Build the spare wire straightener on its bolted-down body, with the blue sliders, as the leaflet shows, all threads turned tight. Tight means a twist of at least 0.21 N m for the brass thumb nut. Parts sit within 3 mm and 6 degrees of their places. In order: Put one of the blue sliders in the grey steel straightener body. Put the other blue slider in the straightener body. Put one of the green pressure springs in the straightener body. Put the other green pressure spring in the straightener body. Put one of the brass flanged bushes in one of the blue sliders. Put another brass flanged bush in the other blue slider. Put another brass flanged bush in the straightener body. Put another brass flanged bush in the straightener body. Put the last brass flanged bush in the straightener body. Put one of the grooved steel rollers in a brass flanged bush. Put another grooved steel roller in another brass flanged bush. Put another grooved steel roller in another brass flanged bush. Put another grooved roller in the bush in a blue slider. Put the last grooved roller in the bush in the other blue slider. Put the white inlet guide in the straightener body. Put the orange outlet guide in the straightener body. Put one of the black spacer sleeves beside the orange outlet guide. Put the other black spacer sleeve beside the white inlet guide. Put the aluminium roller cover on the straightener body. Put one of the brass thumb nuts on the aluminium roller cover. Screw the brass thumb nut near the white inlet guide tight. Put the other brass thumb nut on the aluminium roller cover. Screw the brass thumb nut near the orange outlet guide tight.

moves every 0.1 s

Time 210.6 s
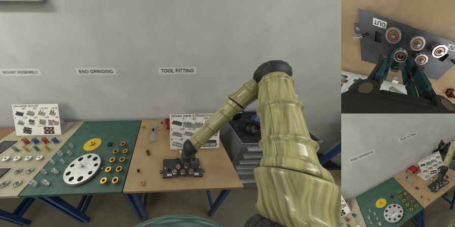C535 R528690364499598521400500496032e599537362 E483536

R500504500
R499505500
R499505499
R500505499
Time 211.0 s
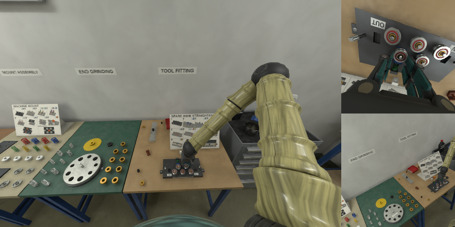C535 R528692364499598521400500496032e598539363 E483536

R500503500
R500501500
hold
hold
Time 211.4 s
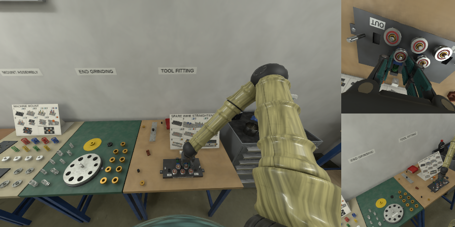C535 R528693365499598521400500496032e598540364 E483536

R499500499500500500510
R499500499500500500506
hold
R500500500
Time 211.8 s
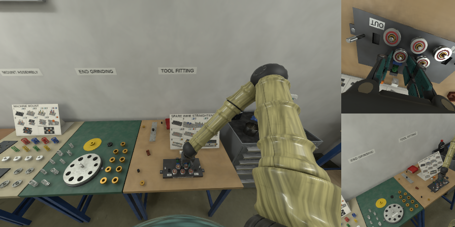C535 R528693364499598521400500496038e598540364 E483536

R500497500
R500492500
R499485500500502500500
R499478501499507500500
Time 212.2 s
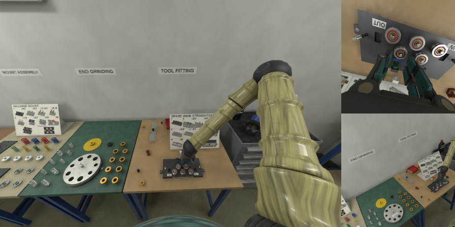C535 R528690364499598521400500497038e598536362 E483536

R499479504497515500500e502483492
R498488508494525501500e502493496
R498497511493532501504e501502501
R497501512493535502500e504507502
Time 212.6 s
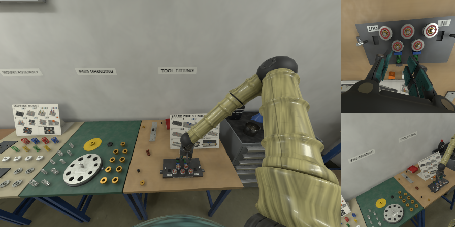C535 R527685368505599511407500538042e599533360 E483536

R497501511494535503500e509510500
R497499511494535504500e514511498
R497500511495535505500e515512498
R497501511496535506500e517512497
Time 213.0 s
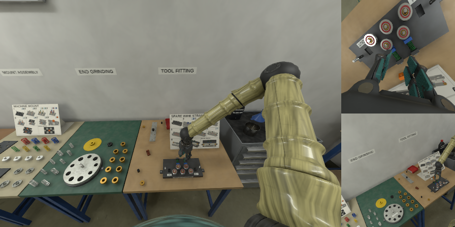C535 R526685373501600501441500580042e604537360 E483536

R497501511496535507500e519512495
R497500512497536507500e519511494
R497500511498535507500e517510494
R497500511499535507500e517509494
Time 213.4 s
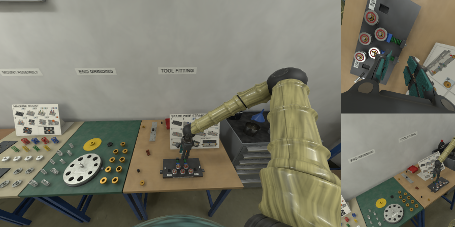C535 R524685379490600499491500600042e612542358 E483536

R496500511500535507500e516508494
R496500512502535508500e514508494
R497500512503535507500e513509495
R498500512503535507500e514512495
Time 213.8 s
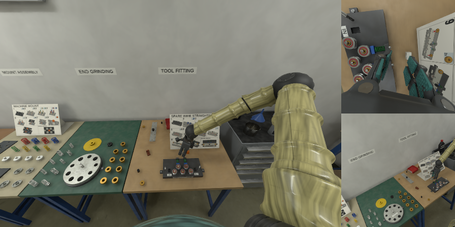C535 R523685384482598509544500590042e618546356 E483536

R497500512504535507500e519523494
R497500512505535506500e521529494
R498500512506535505500e515528497
R498500513506535504500e507525501
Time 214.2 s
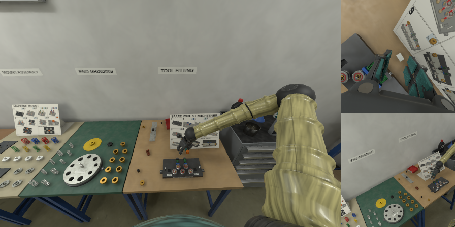C535 R522685389483595526584500555042e625556354 E483536

R498500512507535503500e501523504
R498500511507533502500
R498500509506528502500
R498501508505522501500
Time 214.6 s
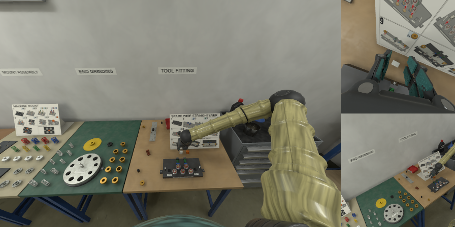C535 R521685394495592540599500512042e624564356 E483536

R499503505504516500500
R499505503503509500500
R499505501501504500500
R500504499
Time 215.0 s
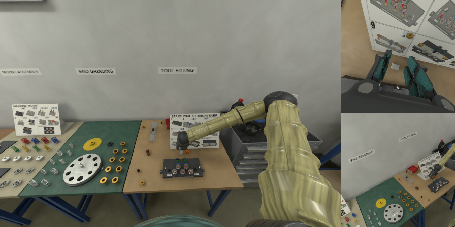C535 R521687396500590543600500499042e620567359 E483536

R500503499
hold
R499501500
hold
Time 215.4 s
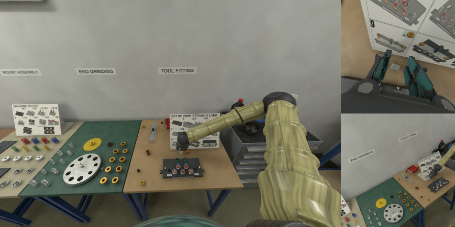C535 R521688395500590543600500499042e620567359 E483536

hold
hold
R501504500500502500500
R501509500500504500500
R500514500500504500500
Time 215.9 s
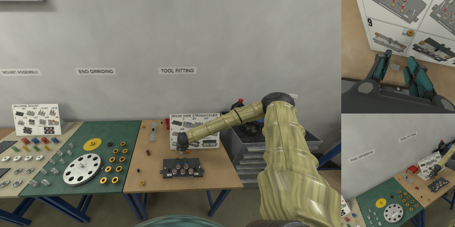C535 R522690396501591543600500496042e619569360 E483536

R500515500500504500500
R500512500
R500508500
hold
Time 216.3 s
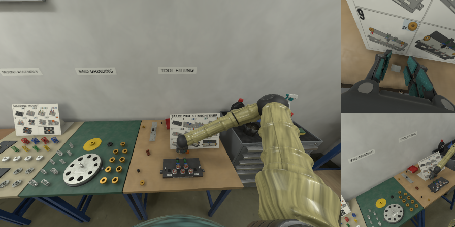C535 R522696396503591542600500493042e617572362 E483536

R499501499
R499500499500500500471
hold
hold
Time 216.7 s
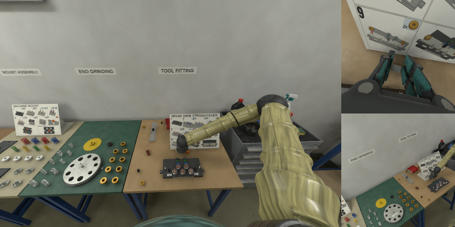C535 R522696396503591542600500493023e616572362 E483536

hold
hold
hold
R500494500e503500498
R500488500e504496497
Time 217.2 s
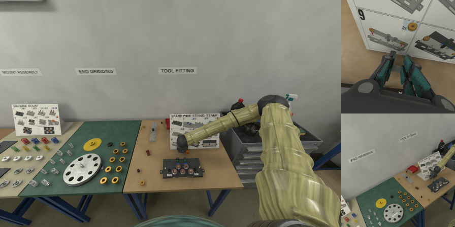C535 R522695396503591542600500493023e617572361 E483536

R499479499500499500500e507489495
R497471497500497500500e509485493
R493472490500490500500
R489479484500482499500
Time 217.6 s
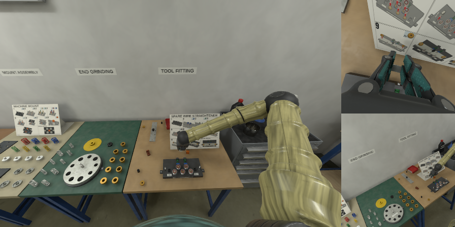C535 R520684393498590543600500504023e621566359 E483536

R485489478500473499500
R482495473500468500500
R481497471500466501500
R481498471500465501500
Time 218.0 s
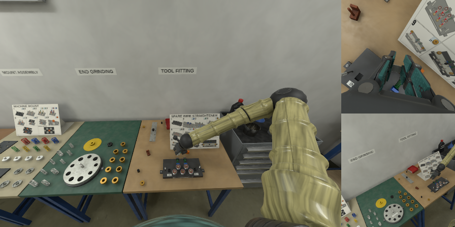C535 R512681381479590537586500550023e623561356 E483536

R481498470499465500500
R481498470499465500500
R480498470499464500500
R480498470499464500500
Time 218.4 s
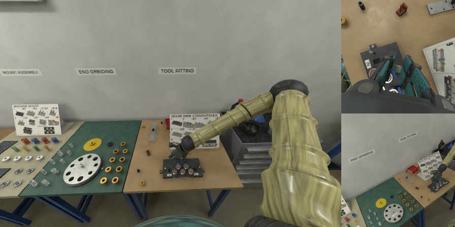C535 R504681368463590521548500588023e619553357 E483536

R481497470499465500500
R482499472500468500500
R485505477500473500500
R489512482499479500500
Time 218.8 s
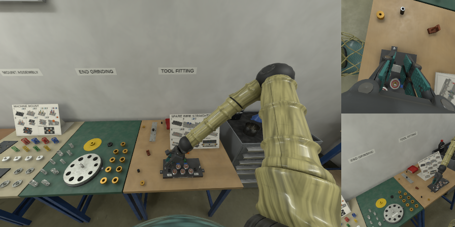C535 R497682357457590503505499600023e602539362 E483536

R493516489499486500500
R496517494500492500500
R499513497
R500508499500500500500
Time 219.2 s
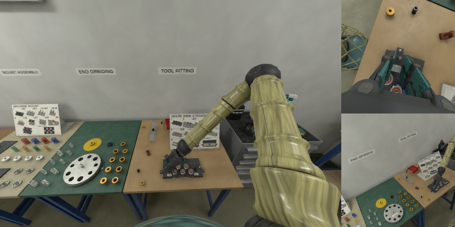C535 R496688354457590498495500600023e593540366 E483536

R500504500
R500503501
hold
R500502500
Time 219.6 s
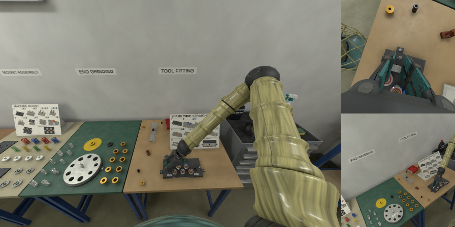C535 R496689355457590498495500600023e594542366 E483536

hold
hold
hold
R499500499
hold
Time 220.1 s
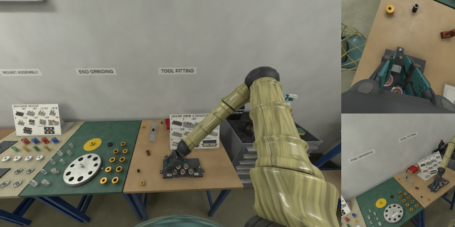C535 R496690355457590498495500600023e594543366 E483536

R500501500
hold
hold
hold
R499500500500501499500
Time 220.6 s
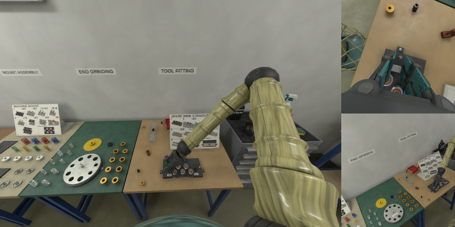C535 R496690355457590498495500600023e594543366 E483536

R499500501
R499501501
R499504501500500499500e496501502
R500505500e497504502
